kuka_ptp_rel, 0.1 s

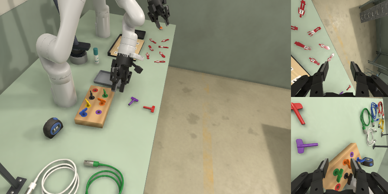R joints 68 39 40 125 8 49 -64, 301 -295 102, -9 -63 -77, -43 -68 60, 56. L joints 14 7 -6 131 -1 10 99, 459 180 211, 49 -19 -85, 74 -42 53, 56. Camera 442 -947 717, -2 71 -71, 99 11 9

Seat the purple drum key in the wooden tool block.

R: PTP_REL {A1 -2.16, A2 -0.75, A3 -2.18, A4 -0.66, A5 1.16, A6 0.30, A7 5.18}
